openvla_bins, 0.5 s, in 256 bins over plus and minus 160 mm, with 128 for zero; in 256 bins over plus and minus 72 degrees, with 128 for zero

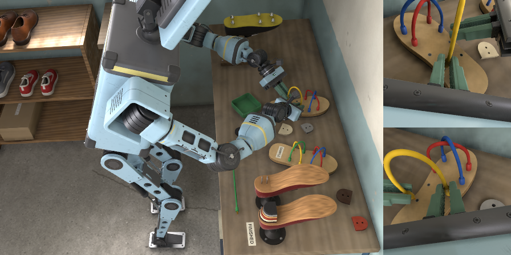R 454 -89 1856, 67 -15 73, 68 52 -51, 10. L 411 -136 1900, 61 79 -6, -74 54 -40, 10. Base. Camera 1440, -7 -65 -76

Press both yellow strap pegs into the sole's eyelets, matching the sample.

129 136 137 128 128 128 1 129 136 137 128 128 128 1 128 128 128
